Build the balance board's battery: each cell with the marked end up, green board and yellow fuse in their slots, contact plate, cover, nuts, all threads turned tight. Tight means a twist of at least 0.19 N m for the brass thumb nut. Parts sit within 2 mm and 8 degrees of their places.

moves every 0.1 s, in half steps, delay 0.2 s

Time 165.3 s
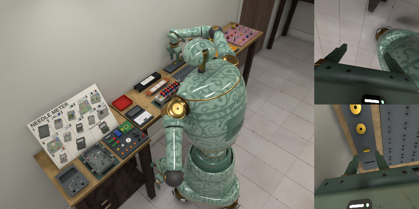C545 R515779643500600499571499430048e584714625 L488872443500600500570500571110e503765395

hold
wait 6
R502510501500500500482
R503522500
R503526500
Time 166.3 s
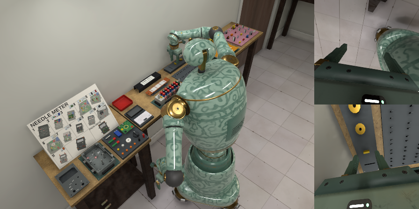C545 R515781643500600500571500430048e585715625 L488872443500600500570500571110e503765395

R500522500
R500512500
hold
hold
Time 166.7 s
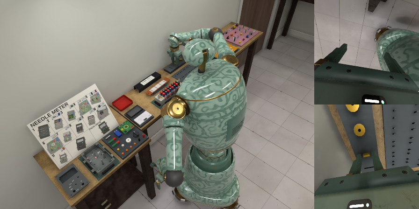C545 R516786643500600499571500430030e584718625 L488872443500600500570500571110e503765395

R501498498500500500470
hold
hold
hold
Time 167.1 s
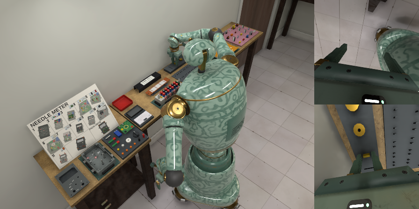C545 R516786643500600499571500430018e584718625 L488872443500600500570500571110e503765395

R500494500
R500466500
R500434497
R497414485
R489412468
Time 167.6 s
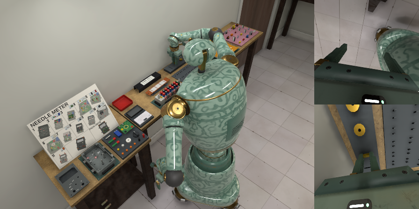C545 R515781643499600500571500430018e585714625 L488872443500600500570500571110e503765395

R477440436
R468468402
R463488386e474484494
R463496380499500502500
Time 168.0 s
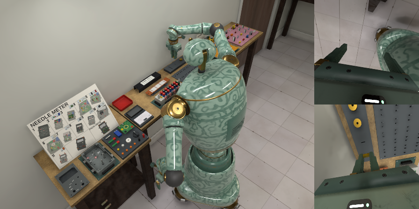C545 R512766633500600500571500430018e583708624 L488872443500600500570500571110e503765395

R462500382
R460502381
R460502381
R463500380
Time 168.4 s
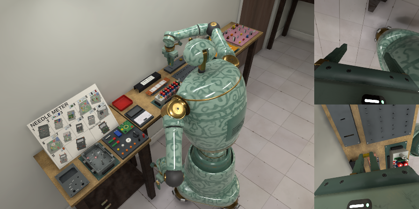C545 R506765610499600500571500430018e577706623 L488872443500600500570500571110e503765395

R463500380
R461500379
R462500382
R461500379500500503500
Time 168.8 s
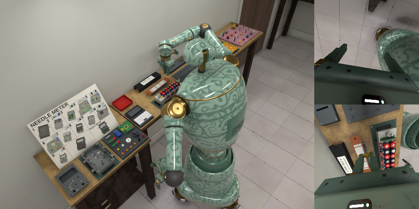C545 R497765581500600500571500430018e557706616 L488872443500600500570500571110e503765395

R463500380
R464506389
R475526423
R489544460
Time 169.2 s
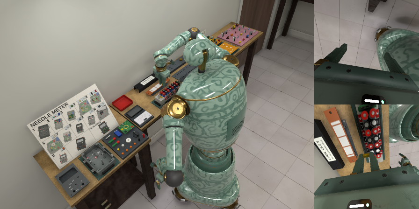C545 R491765558499600500571501430018e543706607 L488872443500600500570500571110e503765395

R496534486499498502500
hold
R500500500500500500500
R502500501
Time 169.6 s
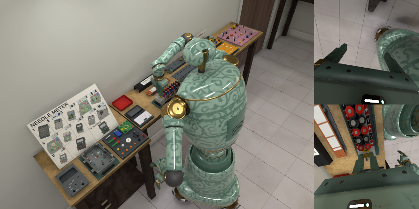C545 R487772547499600500572500430018e535710601 L488872443500600500570500571110e503765395

hold
hold
R500500500
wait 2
R502500501
hold
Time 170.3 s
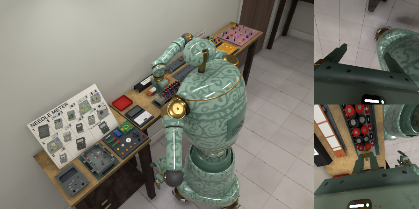C545 R487772547499600500572500430018e535710601 L488872443500600500570500571110e503765395

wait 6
R500510500
R500520500
R501520498
R501516498
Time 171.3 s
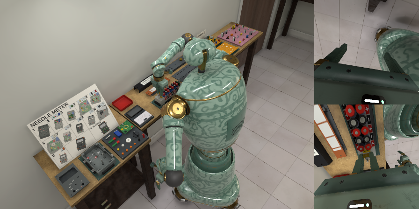C545 R487773547499600500572500430018e535711601 L488872443500600500570500571110e503765395

R501514498
R500512500
R500512500
R500514500
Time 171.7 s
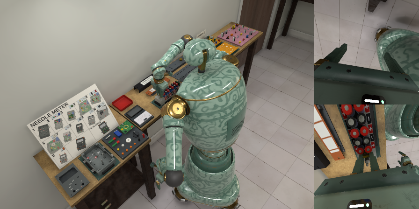C545 R487777547499600499572500430018e534713601 L488872443500600500570500571110e503765395

R500516500
hold
hold
R500488500
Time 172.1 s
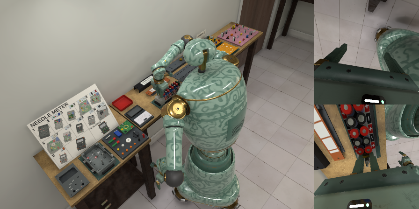C545 R487778547499600500571500430018e534714601 L489872443500600500570500571110e503765395

R500464500
R500464500
R503484500
hold
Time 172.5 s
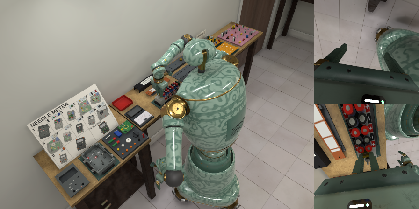C545 R487775547499600499572500430018e535711601 L488872443500600500570500571110e503765395

hold
hold
hold
hold
hold
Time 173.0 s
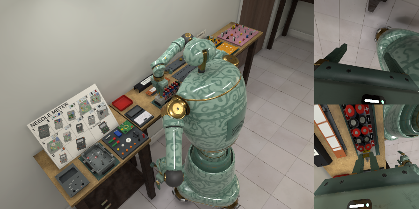C545 R487773547499600500572500430018e535710601 L488872443500600500570500571110e503765395

hold
R500508500
R500518500
R501520498
R501516498
R501514498
R500512500
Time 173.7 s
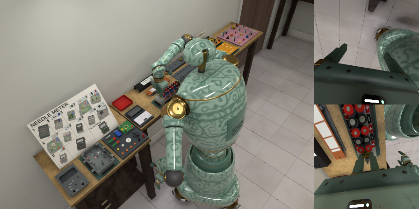C545 R487776547499600500572500430018e535712601 L488872443500600500570500571110e503765395

R500512500
R500514500
R500516500
hold
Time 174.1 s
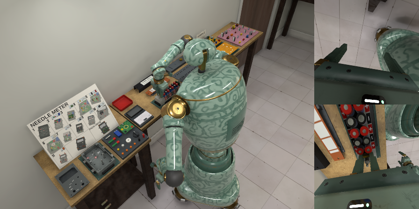C545 R487778547499600500572500430018e534713601 L489872443500600500570500571110e503765395

hold
R500488500
R500464500
R500464500
R501484498
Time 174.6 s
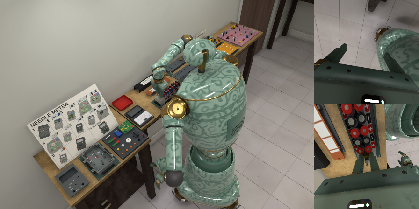C545 R487775547499600499572500430018e535711601 L488872443500600500570500571110e503765395

hold
hold
hold
hold
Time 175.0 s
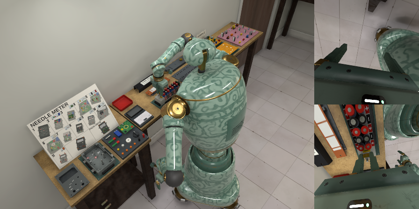C545 R487773547499600500572500430018e535710601 L488872443500600500570500571110e503765395

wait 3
R500508500500502500500
R500518500
R500520500
R500516500
R503514500
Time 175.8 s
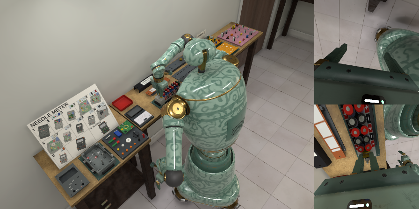C545 R487776547499600499571500430018e534712601 L488872443500600500570500571110e503765395

R503512500
R500512500
R500514500
R500512500
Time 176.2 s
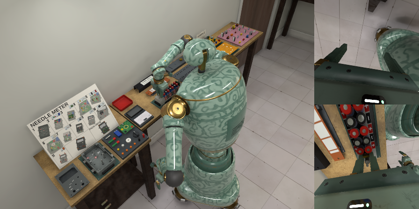C545 R487778547499600500571500429018e534713601 L488872443500600500570500571110e503765395

R500512500
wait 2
R500516500
R500522500
R500524500
R500526500
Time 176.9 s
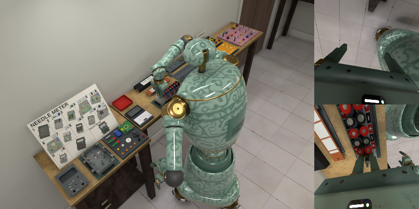C545 R487779547499600500571500429018e534714601 L489872443500600500570500571110e503765395

R500522500
hold
R500516500
R500510500
R500506500
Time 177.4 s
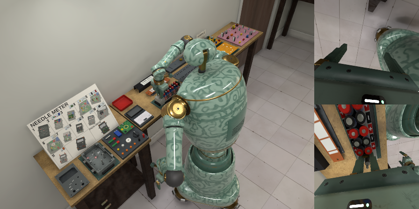C545 R487779547499600500571500429018e534714601 L489872443500600500570500571110e503765395

R500502500
hold
hold
R500502500500500500534
hold
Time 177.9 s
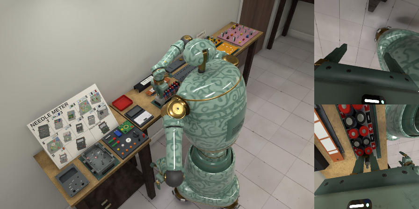C545 R487779547499600500571500430018e534714601 L488872443500600500570500571110e503765395

hold
hold
R500482500
R500452500
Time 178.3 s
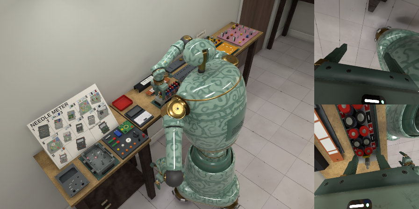C545 R487780547499600500571500429052e534714601 L488872443500600500570500571110e503765395

R499438517
R497446549
R493466582500498500500
R490486605501496498500
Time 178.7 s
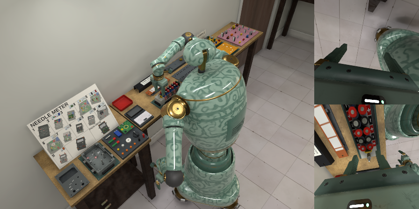C545 R487770550499600500571500430052e536709601 L488872443500600500570500571110e503765395

R491500613
R491508613501498498500e537510530
R493524592
R496550559501498498500
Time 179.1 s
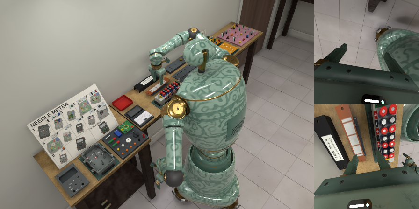C545 R484767573499600500572500431052e545706608 L488872443500600500570500571110e503765395

R499562527
R501562508
R500546503
R501522498
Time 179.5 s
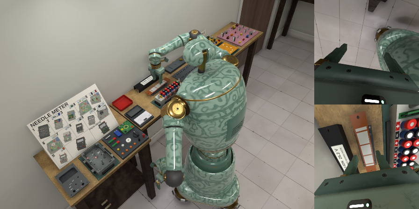C545 R483780584500600500573500432052e548714612 L488872443500600500570500571110e503765395

hold
hold
R500498500
hold
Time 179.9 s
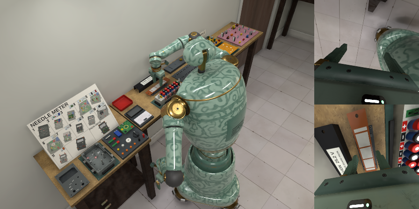C545 R483783584500600500573500432052e547715612 L488872443500600500570500571110e503765395

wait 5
R500514500499500502500
R498528499496500502500
R500530500
R500524500499500502500
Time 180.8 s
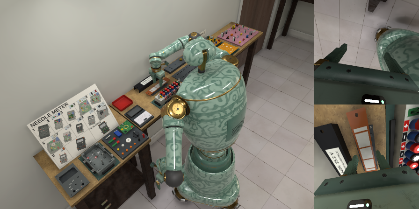C545 R482785584500600500573500432052e548716613 L488872443500600500570500571110e503765395

R501514498
hold
hold
hold
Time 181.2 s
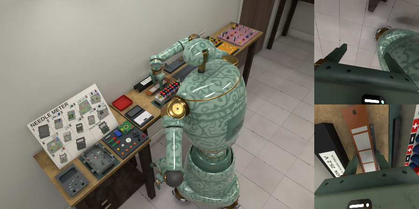C545 R482789584499600498573500432052e548720613 L488872443500600500570500571110e503765395

hold
R500500500500500500495
hold
R501500498500500500495
hold
R500498500500500500495
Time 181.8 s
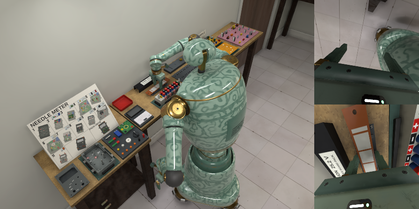C545 R482789584499600498573500432043e548720613 L488872443500600500570500571110e503765395

hold
R500482500
R500450500
R503422497
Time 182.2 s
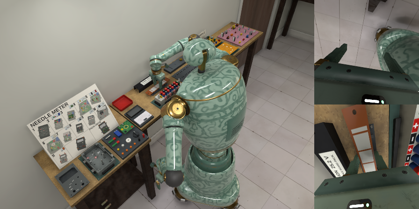C545 R482789584499600498573499432043e548720613 L488872443500600500570500571110e503765395

R508406493
R522414476500502500500
R543432450
R561460431500502500500
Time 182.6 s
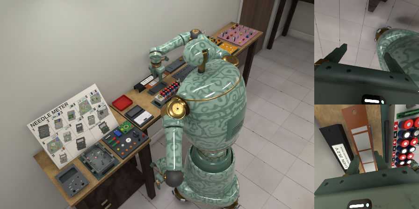C545 R483772583498600499573500432043e549711613 L488872443500600500570500571110e503765395

R571482418501504498500
R564504426
R547524448498502499500
R527528470
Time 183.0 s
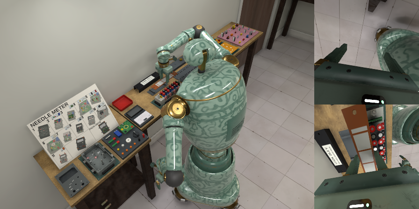C545 R499765566498600500572501430043e553705614 L488872443500600500570500571110e503765395

R511516486
hold
hold
hold
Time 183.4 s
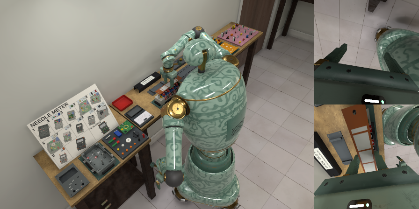C545 R502769562499600499571500430043e553707614 L488872443500600500570500571110e503765395

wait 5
R503502500
R503506500
R500510500
R500514500
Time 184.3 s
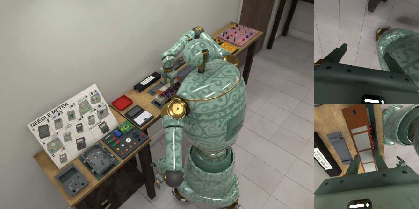C545 R502769562499600499571500430043e553707614 L488872443500600500570500571110e503765395

R501520498
R501524498
R501518498
R500510500
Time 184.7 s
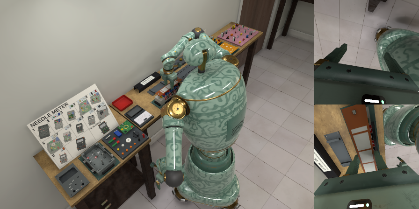C545 R502773562499600499571500430043e552709614 L488872443500600500570500571110e503765395

hold
hold
R502502501500500500540
hold
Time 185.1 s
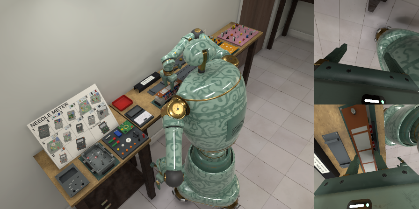C545 R502775562499600499571500430043e552711615 L488872443500600500570500571110e503765395

hold
R501498498
R495486503
R483466515
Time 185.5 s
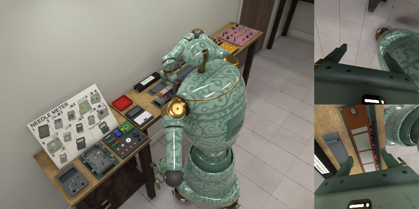C545 R502775562499600499571500430083e552711615 L488872443500600500570500571110e503765395

R464464535
R441480558
R423496574501500498500
R417500577
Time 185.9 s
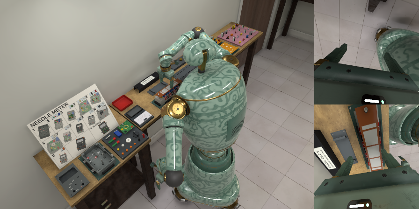C545 R496770568499600499571500430083e552708614 L488872443500600500570500571110e503765395

R420500577503500500500
R419498579
R425512571
R438532558
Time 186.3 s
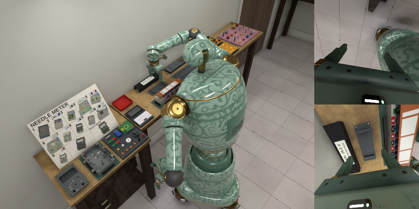C545 R476770586500600499571499430083e544708608 L488872443500600500570500571110e503765395

R456548542
R477554522
R492544507
R498522499
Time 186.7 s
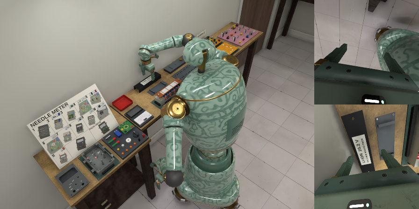C545 R466779596500600499571499430083e537715604 L488872443500600500570500571110e503765395

R500504500
hold
hold
hold
hold
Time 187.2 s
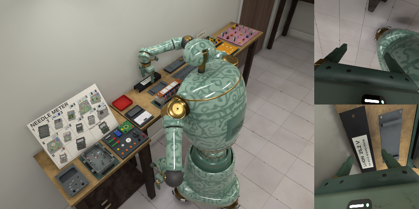C545 R465782596500600500571500430083e536716604 L488872443500600500570500571110e503765395

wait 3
R501514498
R500526497500500503500
R500530497
R501524498499500502500
R501514498
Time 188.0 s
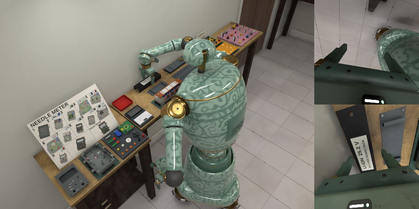C545 R465785595499600500571501430083e536718604 L488872443500600500570500571110e503765395

hold
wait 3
R500500500500500500496
hold
R500500500500500500496
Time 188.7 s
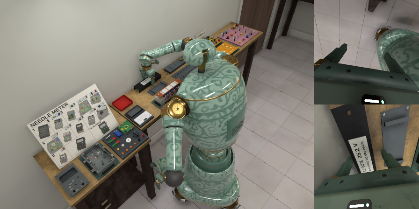C545 R465788595498600499571501430083e537720604 L488872443500600500570500571110e503765395

hold
R501498498500500500496
hold
R502498501500500500496
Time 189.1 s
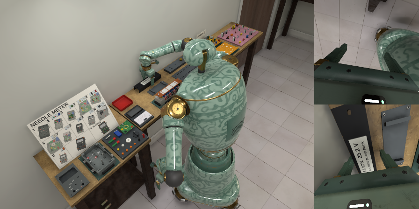C545 R465788595498600499571500430071e536720604 L488872443500600500570500571110e503765395

hold
R500500500500500500496
hold
R501498498500500500496
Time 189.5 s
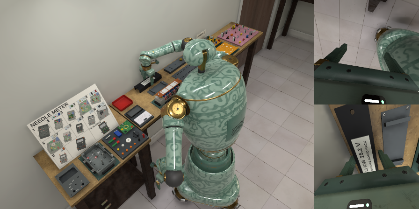C545 R465788596499600499571500430067e537720604 L488872443500600500570500571110e503765395

hold
R500498500500500500496
R500500500
hold
